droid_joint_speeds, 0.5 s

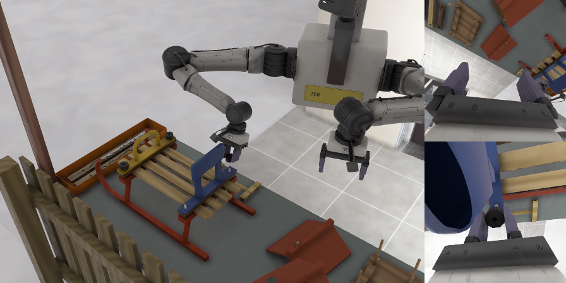R joints 97 75 -117 144 -122 77 -85, 345 -320 253, 26 -9 -96, -35 -94 0, 32. L joints 110 16 -95 70 108 -97 54, 599 63 505, 0 0 -100, 0 -100 0, 94. Torso joints 405. Base. Camera 1547 21 1298, -75 -26 -62, -31 95 -2

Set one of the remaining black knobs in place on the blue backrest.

[-0.15, -0.06, -0.06, -0.07, -0.20, -0.08, 0.07, 0.75, 0.00, 0.00, 0.00, 0.00, 0.00, 0.00, 0.00, 0.00, 0.000, 0.000, 0.000, 0.000]
